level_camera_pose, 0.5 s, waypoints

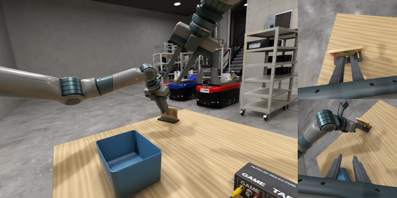R 81 41 523, -41 79 46, 85 51 -12, 36. L 75 245 783, 32 87 38, 76 0 -65, 19. Base. Camera 306, -1 21 98, 100 7 0
R520510381459579546585551488036 L519561446532587538576500435019 B500500500

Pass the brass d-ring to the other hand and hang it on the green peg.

L520563448532587538576500435017
